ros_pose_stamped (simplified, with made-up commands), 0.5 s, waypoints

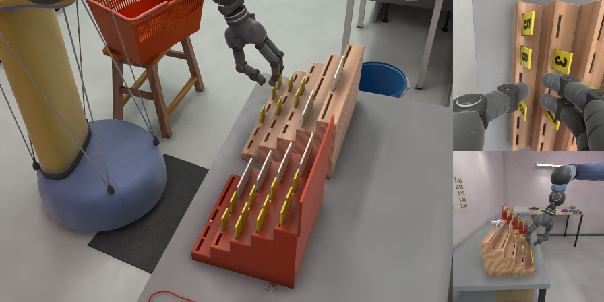R 769 -385 115, 37 -7 -93, 91 -16 38, 14, tips 0 -10 176, 15 26 179, -15 27 178. Base. Camera 938 -1644 1054, -16 71 -69, 98 18 -4
pose: {position: {x: 0.7690, y: -0.3850, z: 0.1145}, orientation: {x: 0.750, y: 0.633, z: 0.124, w: 0.149}}
gripper: {position: 0.0139}
thumb: {thumb_x: 0.0000, thumb_y: -0.0099, thumb_z: 0.1760}
index: {index_x: 0.0152, index_y: 0.0263, index_z: 0.1786}
middle: {middle_x: -0.0152, middle_y: 0.0266, middle_z: 0.1782}
base: {forward: 0.0000, left: 0.0000, turn_left: 0.000}

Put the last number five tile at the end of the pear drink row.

pose: {position: {x: 0.7911, y: -0.3031, z: 0.0896}, orientation: {x: 0.754, y: 0.629, z: 0.125, w: 0.146}}
gripper: {position: 0.0140}
thumb: {thumb_x: 0.0000, thumb_y: -0.0106, thumb_z: 0.1759}
index: {index_x: 0.0152, index_y: 0.0268, index_z: 0.1788}
middle: {middle_x: -0.0152, middle_y: 0.0261, middle_z: 0.1783}
base: {forward: 0.0001, left: 0.0000, turn_left: 0.000}
